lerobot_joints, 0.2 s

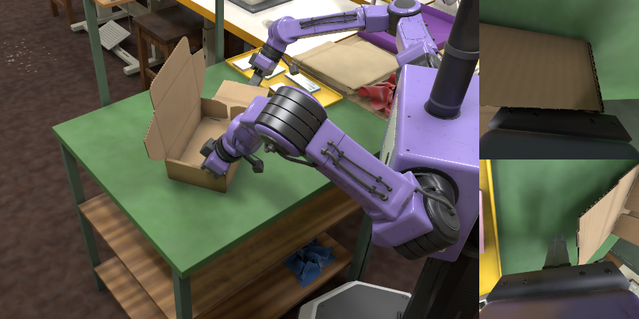R joints 136 83 34 104 -50 -60 34, 522 -373 40, 37 41 -83, 7 88 47, 0. L joints 129 5 42 105 -93 -43 118, 549 3 30, 58 -11 -81, 6 99 -9, 0. Torso joints 595. Base. Camera 226 894 884, 18 -74 -65, -96 -26 3
{"right_j1.pos": 136.4, "right_j2.pos": 82.9, "right_j3.pos": 34.3, "right_j4.pos": 103.6, "right_j5.pos": -50.2, "right_j6.pos": -60.3, "right_j7.pos": 34.4, "right_grip.pos": 0, "left_j1.pos": 129.1, "left_j2.pos": 4.6, "left_j3.pos": 41.9, "left_j4.pos": 105.5, "left_j5.pos": -92.7, "left_j6.pos": -43.1, "left_j7.pos": 117.5, "left_grip.pos": 0, "t1.pos": 594.7, "forward.pos": 0.0, "left.pos": 0.0, "turn_left.pos": 0.0}

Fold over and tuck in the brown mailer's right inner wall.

{"right_j1.pos": 139.0, "right_j2.pos": 82.1, "right_j3.pos": 35.4, "right_j4.pos": 104.1, "right_j5.pos": -49.0, "right_j6.pos": -63.7, "right_j7.pos": 38.1, "right_grip.pos": 0, "left_j1.pos": 128.3, "left_j2.pos": 0.1, "left_j3.pos": 40.7, "left_j4.pos": 103.7, "left_j5.pos": -93.6, "left_j6.pos": -46.1, "left_j7.pos": 120.9, "left_grip.pos": 0, "t1.pos": 593.8, "forward.pos": 0.1, "left.pos": 0.0, "turn_left.pos": 0.0}
